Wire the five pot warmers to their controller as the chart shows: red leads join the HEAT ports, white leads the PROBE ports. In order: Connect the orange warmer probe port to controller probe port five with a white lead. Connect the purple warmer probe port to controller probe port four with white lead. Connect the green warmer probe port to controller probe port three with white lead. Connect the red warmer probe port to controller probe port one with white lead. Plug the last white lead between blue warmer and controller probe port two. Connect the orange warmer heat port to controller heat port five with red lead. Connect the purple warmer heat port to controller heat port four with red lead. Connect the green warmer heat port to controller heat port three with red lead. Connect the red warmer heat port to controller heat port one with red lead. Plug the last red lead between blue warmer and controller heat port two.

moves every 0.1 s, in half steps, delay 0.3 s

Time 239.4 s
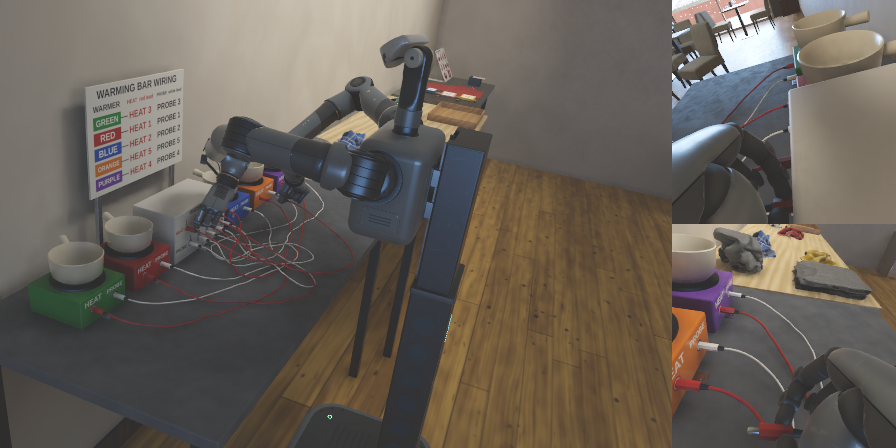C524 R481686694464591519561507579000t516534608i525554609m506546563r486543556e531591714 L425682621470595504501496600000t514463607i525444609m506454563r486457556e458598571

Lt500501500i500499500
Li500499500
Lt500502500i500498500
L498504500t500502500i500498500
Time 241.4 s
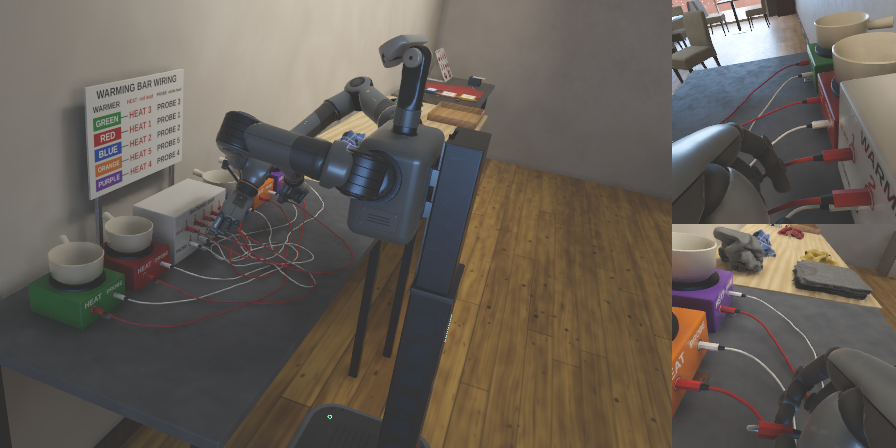C524 R481687695464591519561507579000t517533608i525554610m506546563r486543556e531591714 L437683616459591509504492600010t516472608i526436609m506456572r487460564e457594566

hold
R497494495 L505484497
R496490489 L509468494
R493486484 L514458480
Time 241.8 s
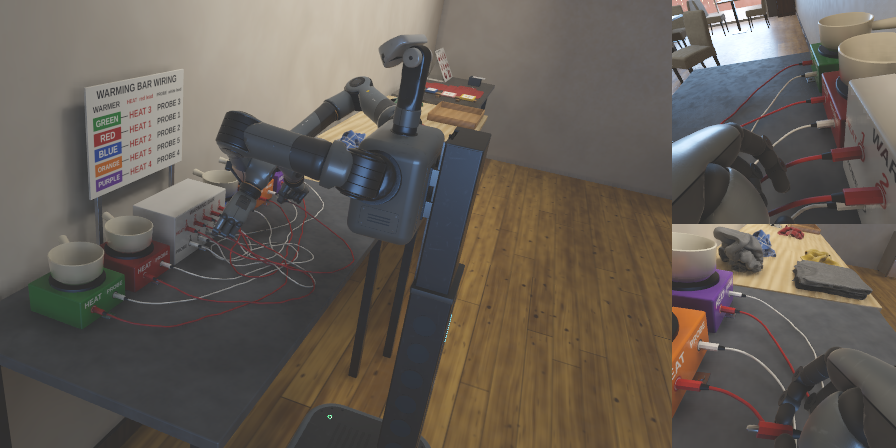C524 R481687695464591519561507579000t517533608i525554610m506546563r486543556e531591714 L438683616458591508503492600009t517472607i526436609m506456575r487460566e457594566

R490486480 L519456465500496502500
R487488473 L524462444500490502500
R486492471 L524472423500484502500
R483498464 L522478413499482504500
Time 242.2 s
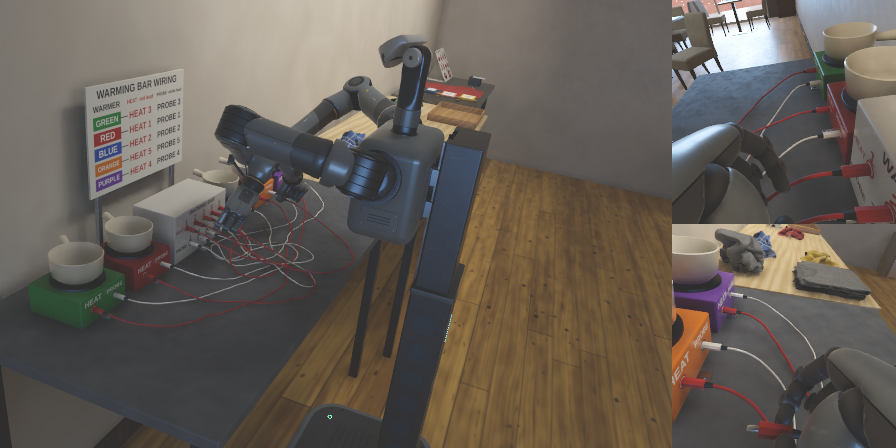C524 R479684692464591519561507579000t517533608i525554610m506546563r486543556e529591713 L441675612458590508503492600009t517472607i526436609m506456575r487460566e456588561

R480506459 L519480408499480504500t500503500i500497499
R478516457 L513476407499480504500t501509500i501492499e509472426
R478522459 L509470408499480504500t501511500i501488500e516468422
R479524461 L504464409500480502500t500509500
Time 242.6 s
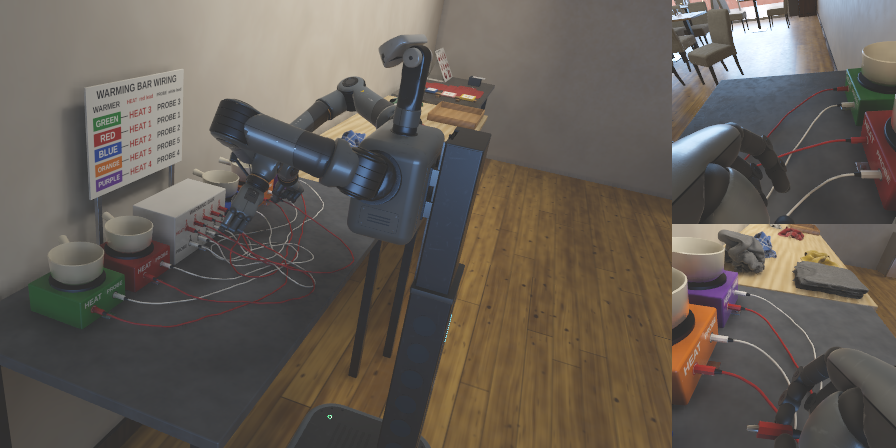C524 R475684684464591519561507579000t517533608i525554610m506546563r486543556e522592710 L446669593454589503490492599010t517472607i526435609m506456575r487460566e456582546

R479524463 L500460410500480502500
R478526467 L500458412499480504500
R477526473 L500464410499480504500
R475524481 L500474408499480504500
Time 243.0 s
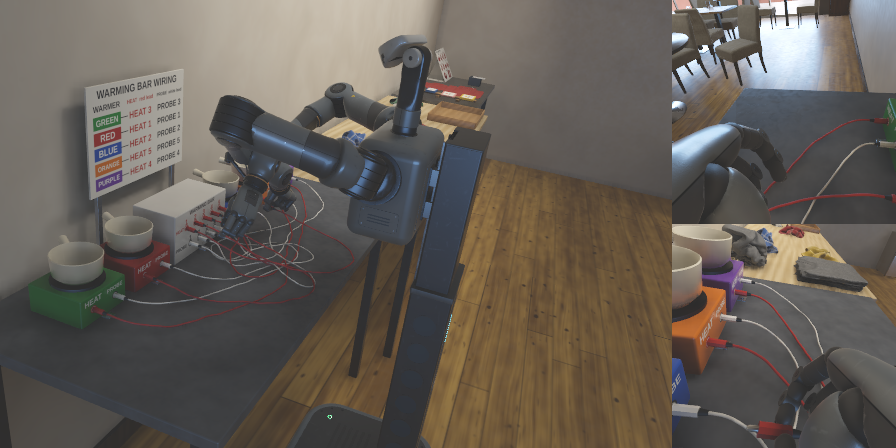C524 R470689675464591520561507579000t517533608i525554610m506546563r486543556e513598704 L447661573452588497476490597027t517483607i527423609m506456575r487460566e461576527

R476520487 L502486411499480504500
R477518493 L504502419497482504500
R478516498 L506512430497486504500
R481514502 L505516444500490502500
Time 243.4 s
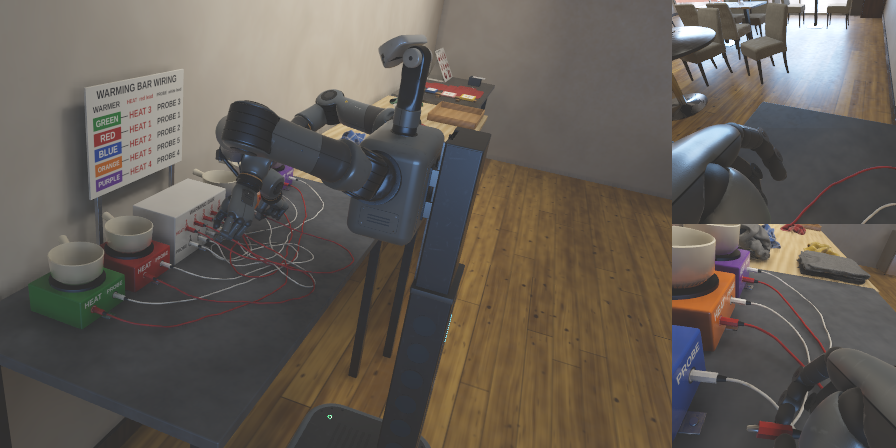C524 R465694671464591520561507579000t517533608i525554610m506546563r486543556e508603699 L448656553450586490463489592028t517484607i527423609m506456575r487460566e472574508

R485512505 L505518456500492500500
R487508505 L505516466
R491506504 L505512476e513500488
R495504503 L502506488
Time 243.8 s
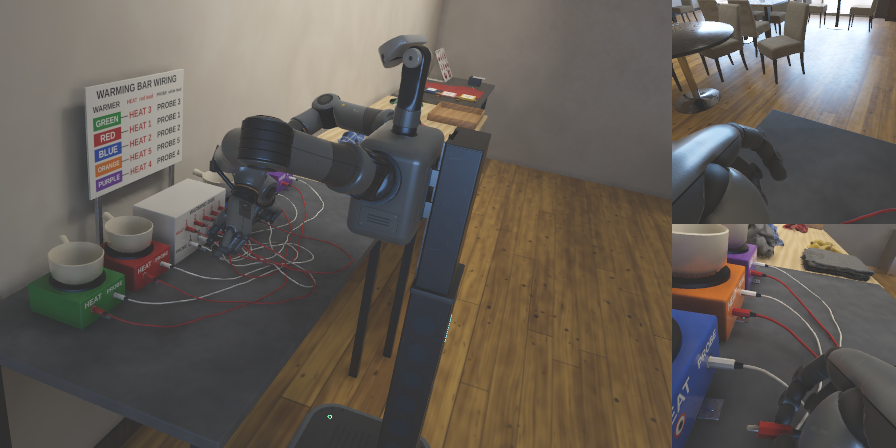C524 R460698671464591519561507579000t517533608i525554610m506546563r486543556e506605696 L449659539450586486455489589028t517484607i527423609m506456575r487460566e479577498

hold
hold
hold
R487498505497500495500
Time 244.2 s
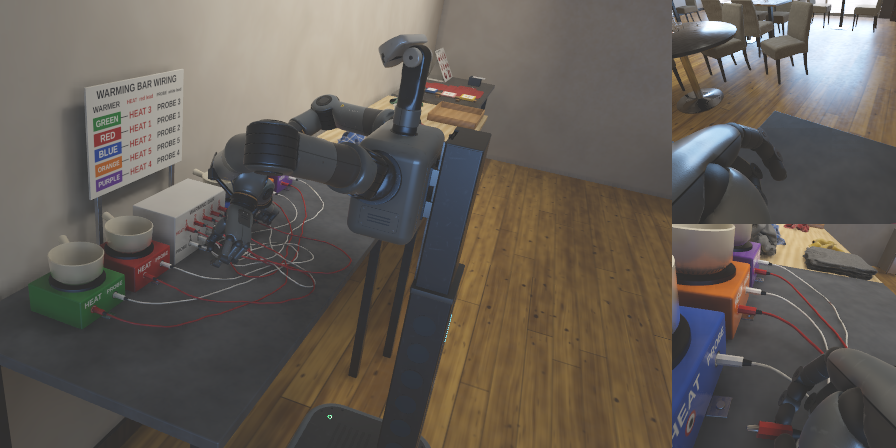C524 R459699671464591519561507579000t517533608i525554610m506546563r486543556e506606696 L449661537450586485455489589028t517484607i527423609m506456575r487460566e481577496

R471498510496500489500
R465500513495502487500
R465502513496502489500 L500500500
R471500510
R480498508
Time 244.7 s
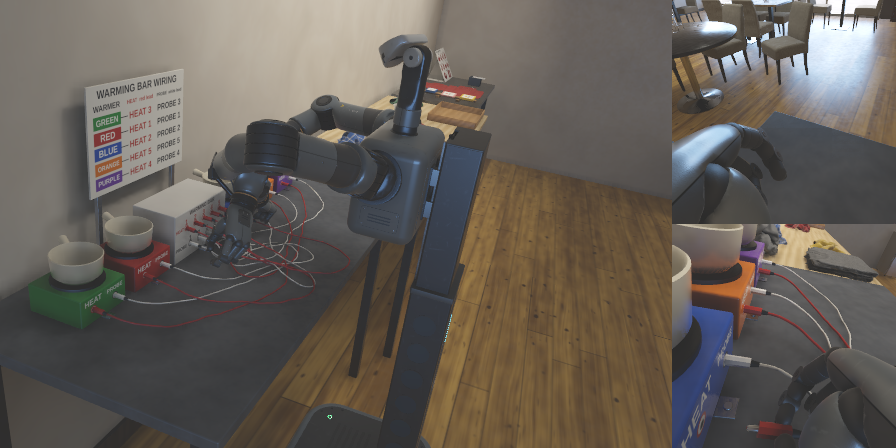C524 R455698673469593518561506579000t517533608i525554610m506546563r486543556e505606695 L450661537450586485455489589028t517484607i527423609m506456575r487460566e481577496

R491498504
Rt504513494
hold
hold
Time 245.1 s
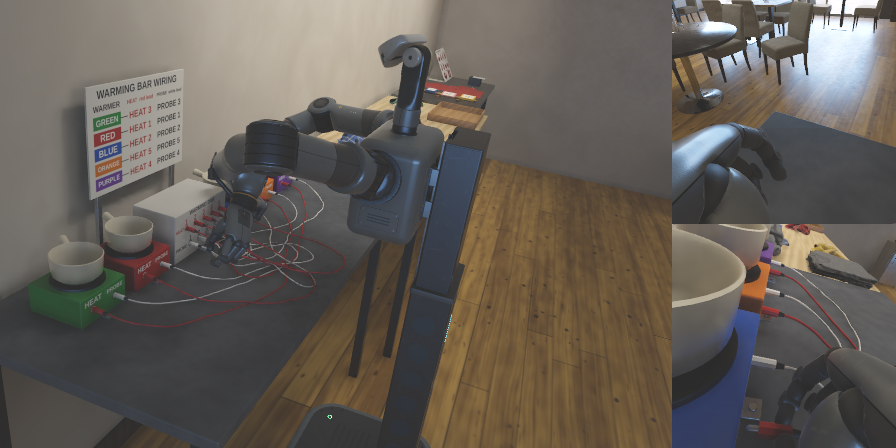C524 R450699675473595517562504578000t517533608i525554610m506546563r486543556e504607693 L449661536450586485455489589028t517484607i527423609m506456575r487460566e481577496

R498500502
hold
R496500501
R493500503
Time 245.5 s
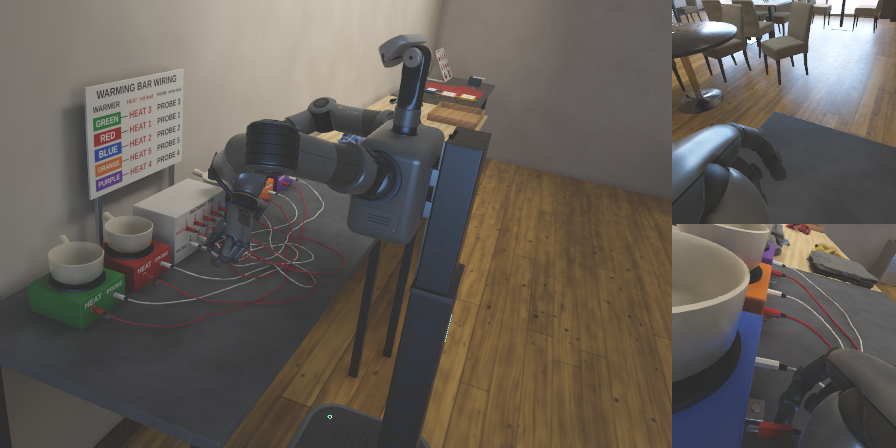C524 R450699675472595517562504578000t517533608i525554610m506546563r486543556e504607693 L450661537450586485455489589028t517484607i527423609m506456575r487460566e481577496

R493500503
R493500503
R489500502t504514493i499487491
R485500501t505516492i499485490
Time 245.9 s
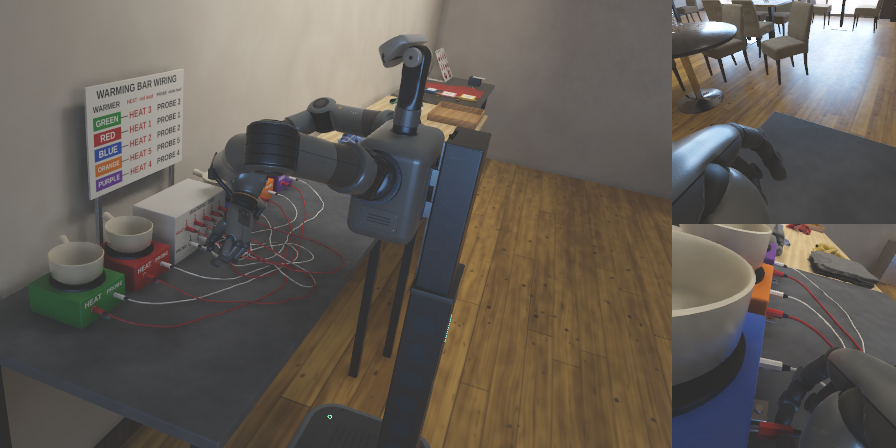C524 R449699675472595517562504578000t516533608i525554610m506546563r486543556e503607692 L450661536450586485455489589028t517484607i527423609m506456575r487460566e481577496

R487500502t506518490i499483488
Rt506520489i499481486
Rt507522487i499479484
Rt507524485i498478481
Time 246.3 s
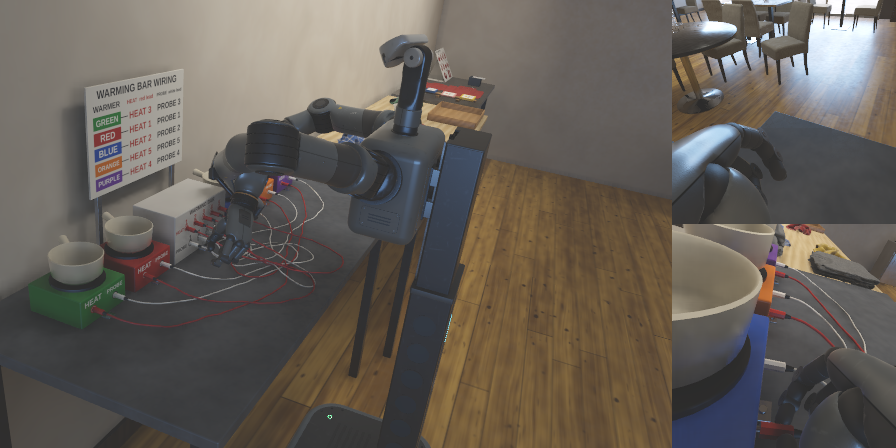C524 R448699676473595517562504578000t516534607i525554610m506546563r486543556e503608692 L450660537450586485455489589028t517484607i527423609m506456575r487460566e481577496

hold
R485502501
R481502502
R479500504
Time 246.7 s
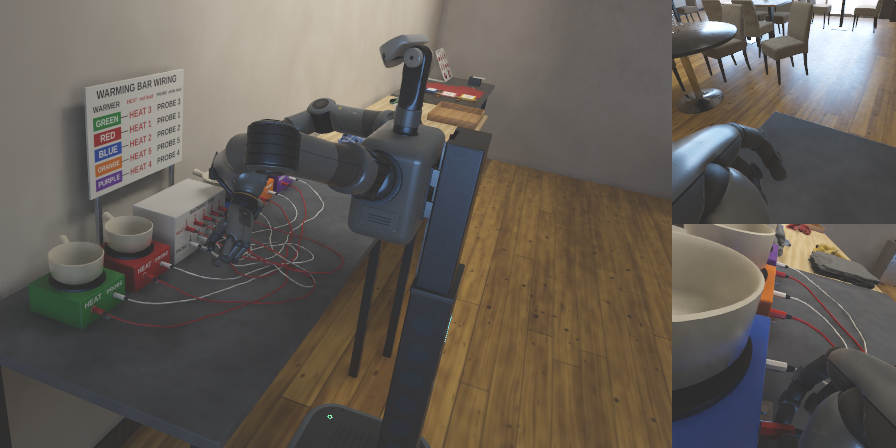C524 R447699676472595517562504578000t515535607i525554609m506546563r486543556e503608692 L450660537450586485455489589028t517484607i527423609m506456575r487460566e481577496

R477500503
R479500504
hold
Rt507522486i498478482
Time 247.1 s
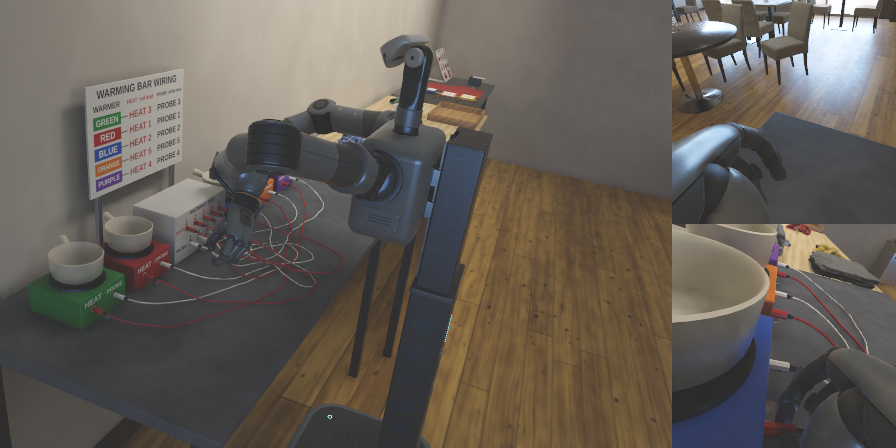C524 R446699676472595517562504578000t514535607i525555609m506546563r486543556e502608691 L450660537450585485455489589028t517484607i527423609m506456575r487460566e481577496

hold
R485500501
R496500501
R504500501t506517491i498482487
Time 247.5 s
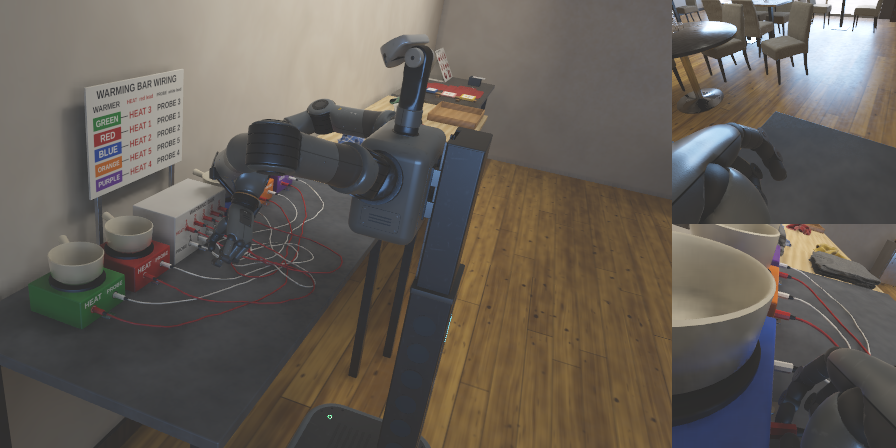C524 R446699676473595517562504578000t513536606i525555609m506546563r486543556e502608691 L450660537450585485455489589028t517484607i527423609m506456575r487460566e481577496

R504502499t502506497i499493496
Rt500499500i500501500
R502500498i500501500
R502500500t500499500i500502500
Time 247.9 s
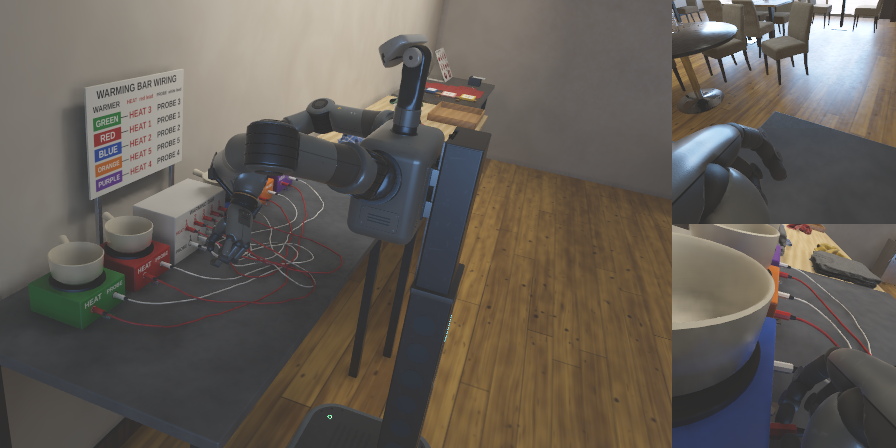C524 R446699676472595517562505578000t513535607i525555609m506546563r486543556e503608692 L449661536450586485455489588028t517484607i527423609m506456575r487460566e481577496

Rt500498500i500502500
Rt500497499i500503499
Rt500497499i500503500
Ri500501500
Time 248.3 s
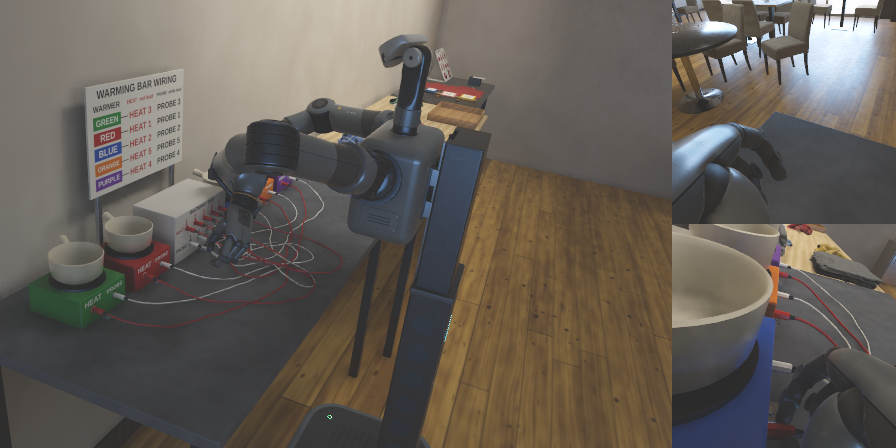C524 R446699676472595517562504578002t513533607i525557610m506546563r486543556e503608692 L450661536450586485455489588028t517484607i527423609m506456575r487460566e481577496

Rt502501501i500502500m500499505r500499504
R500500498t503502502i500501500m500498507r500498506
R509500496500498502500t503502501m500498507r500498507
R522500492501498504500m500500505r500499505
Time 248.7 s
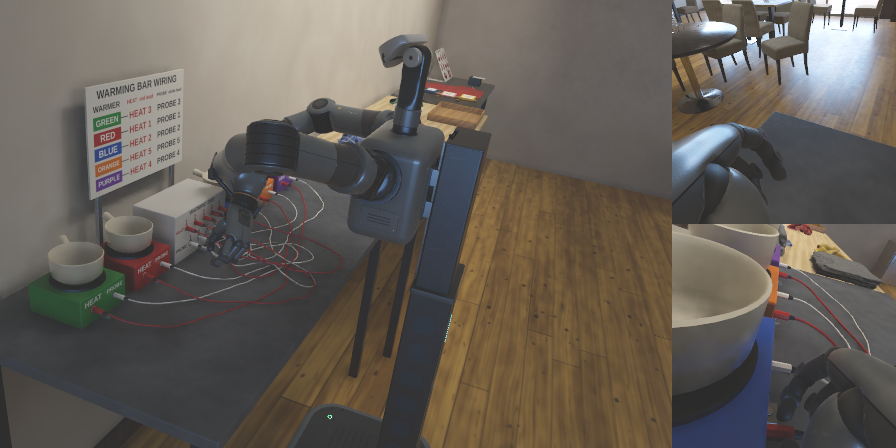C524 R446699677472595517562504578005t513531606i525560609m506545564r487542557e503608692 L450661537450586485455489589028t517484607i527423609m506456575r487460566e481577496

R533500488503500507500t502501500
R538500485503500507500t501497500i500503500m500500502
R538498485503500507500m500500502r500500501
R533498486503500507500m500500502r500500502
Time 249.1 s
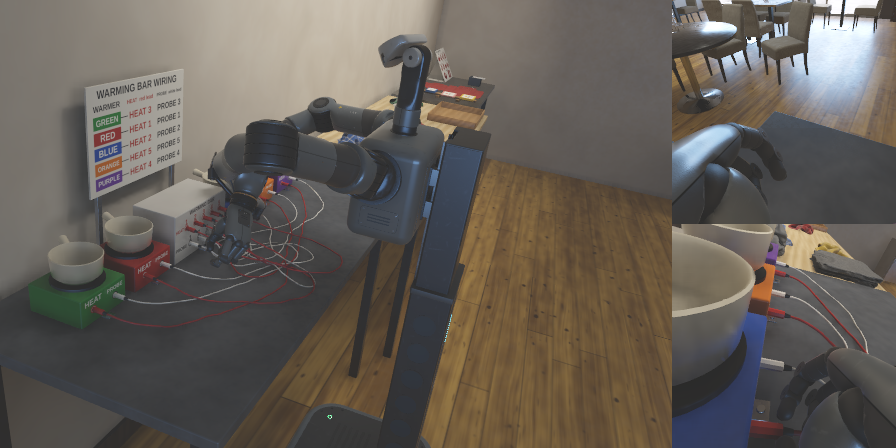C524 R451699675469594517561506579003t517532607i525561609m506544572r487540565e504607694 L449661537450586485455489589028t517484607i527423609m506456575r487460566e481577496

R527500489501500504500t500498500
R520500492502500502500m500500501
R511500496
hold
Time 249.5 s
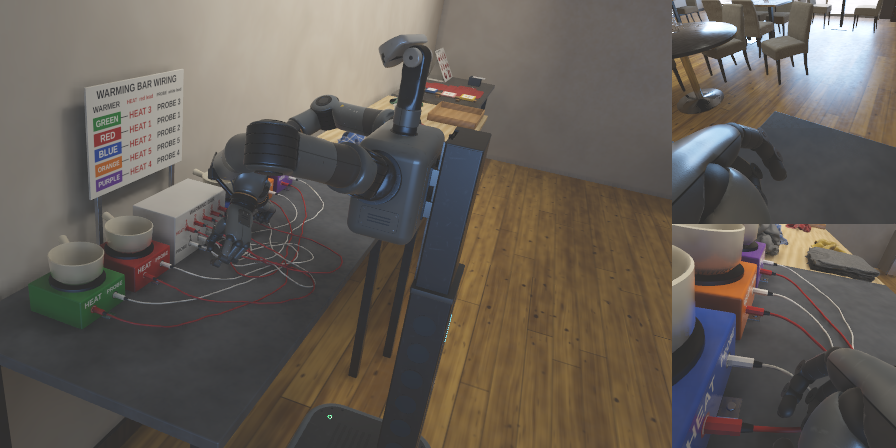C524 R458698672465592519561507579008t517529607i525564609m506544574r487540566e506606696 L450661537450586485455489589028t517484607i527423609m506456575r487460566e481577496

hold
R504486499
R511468496
R523452499500502502500
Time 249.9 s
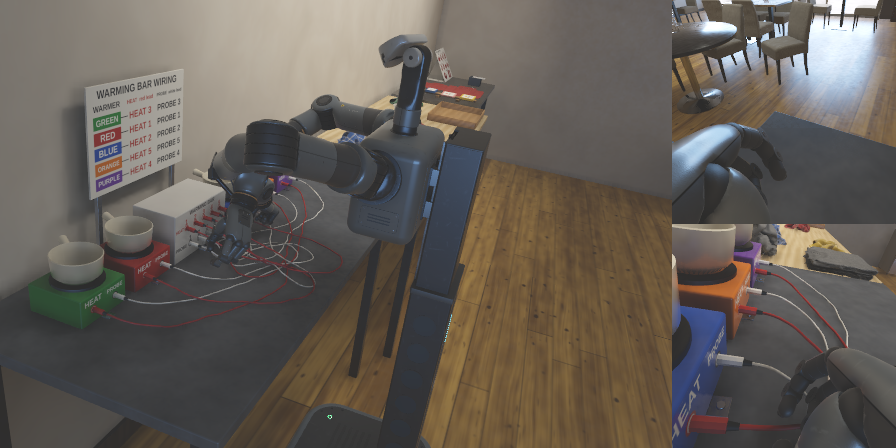C524 R459698671464591519561507579009t517529607i525564609m506544575r487540567e506605696 L449661537450586485455489589028t517484607i527423609m506456575r487460566e481577496

R535444501500506502500
R551442510502514502500
R564442515504520503500
R569438522504524503500e542460533
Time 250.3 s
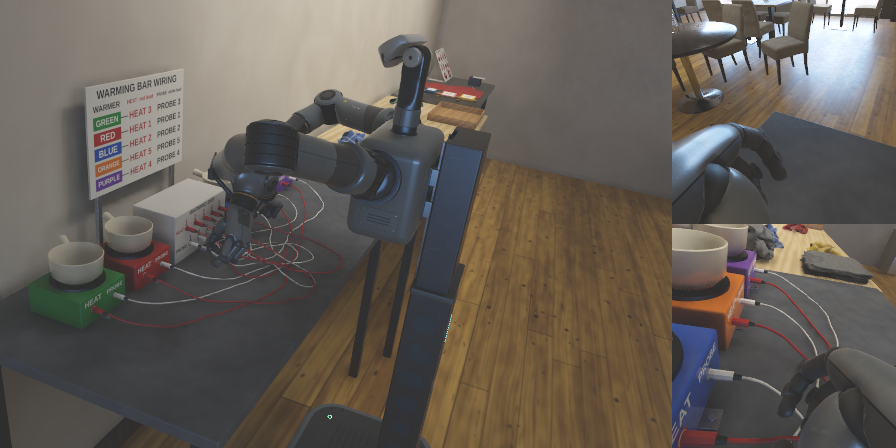C524 R465687671464591520563508577009t517528607i525564609m506544575r487540567e509600700 L450661536450586485455489589028t517484607i527423609m506456575r487460566e481577496

R568432528503526505500t500498500i500503499e548458532
R561426531503526505500t500492500i501508499e552446527
R553422531504526503500t500488501i501513500e549442518
R552426535504526503500t500490501e556440516
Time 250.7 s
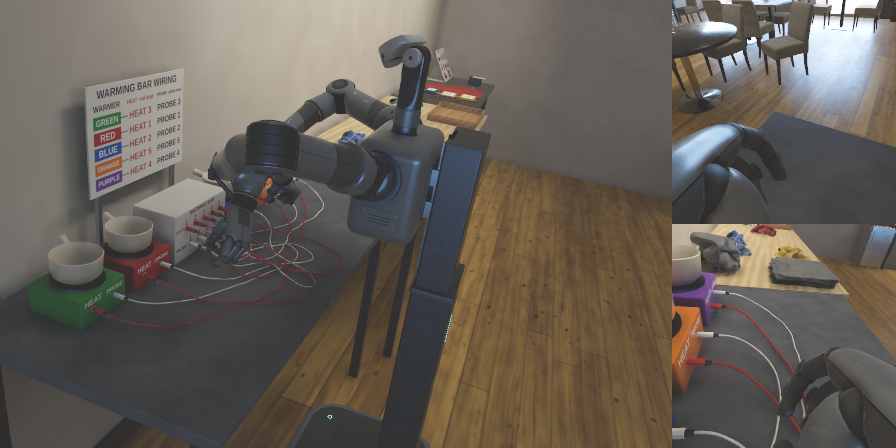C524 R478675676464589528574509567009t517528607i526564609m506544575r487540567e519591707 L449661537451586485455489589028t517484607i527423609m506456575r487460566e481577496

R554436538504526503500t500494500e564444517
R560460537504524503500
R562486535504522503500
R555506532504518503500
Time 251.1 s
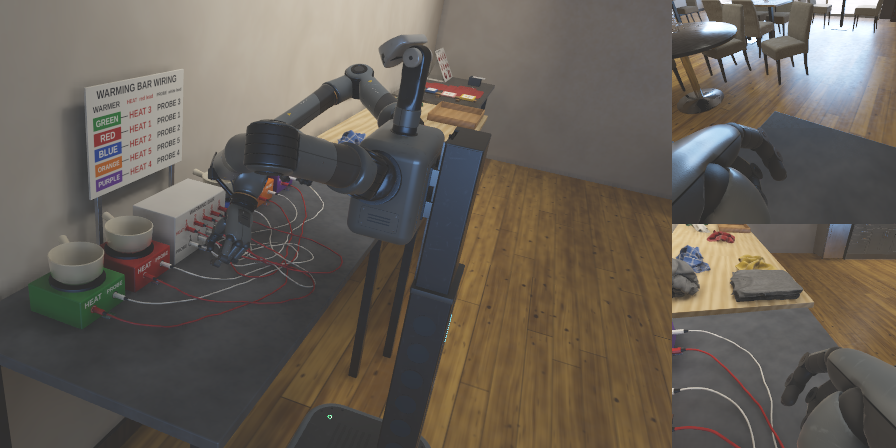C524 R492657685468587537586510550028t517516608i527577609m506544575r487540567e532578711 L449661536450586485455489589028t517484607i527423609m506456575r487460566e481577496

R544516523502512502500
R532518515502508500500
R523514509
R511508504
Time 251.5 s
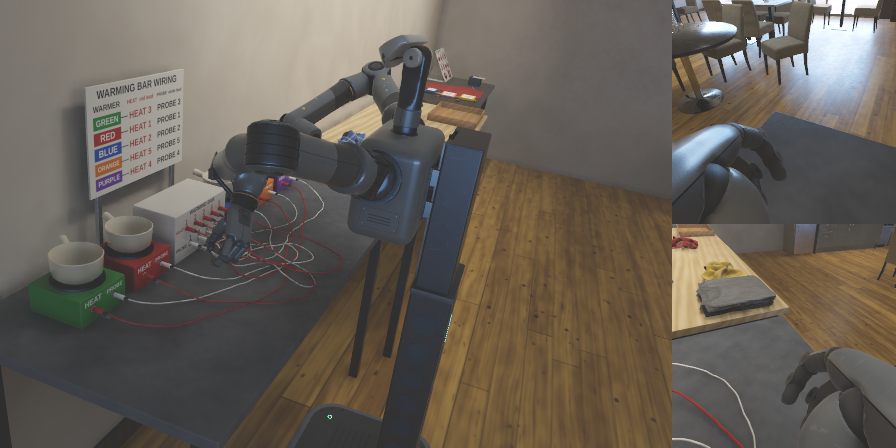C524 R502658691470586542590512541028t517515608i527577609m506544575r487540567e543578716 L450660537450586485455489589028t517484607i527423609m506456575r487460566e481577496

hold
hold
hold
hold
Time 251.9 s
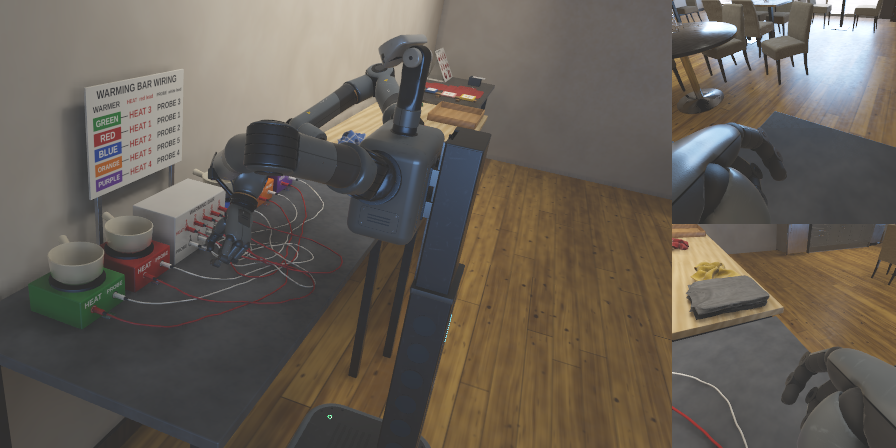C524 R505660692471586543591511540028t517515608i527577609m506544575r487540567e545579716 L450661537450586485455489589028t517484607i527423609m506456575r487460566e481577496

hold
hold
hold
hold
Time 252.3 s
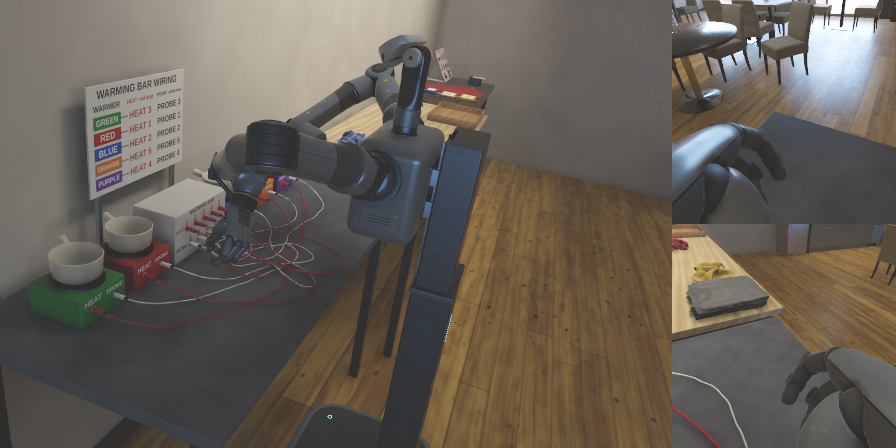C524 R505660692471586543591511540028t517515608i527577609m506544575r487540567e545579716 L450661537450586485455489589028t517484607i527423609m506456575r487460566e481577496

hold
hold
hold
hold
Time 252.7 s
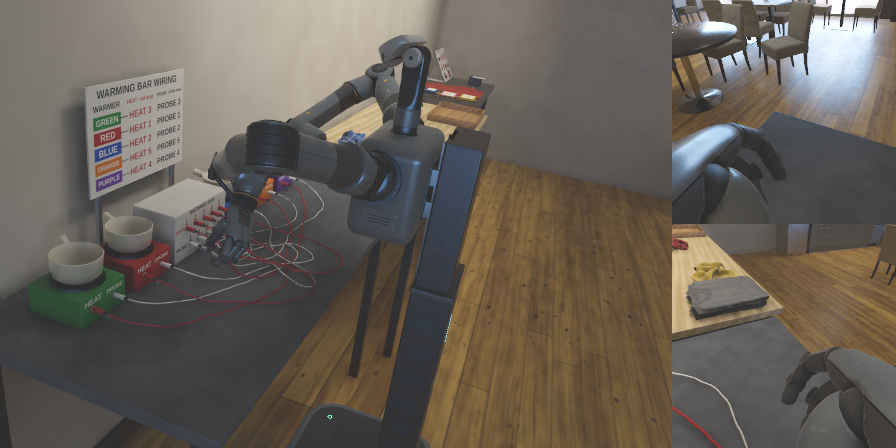C524 R505660692471586543591511540028t517515608i527577609m506544575r487540567e545579716 L450661537450586485455489589028t517484607i527423609m506456575r487460566e481577496

done
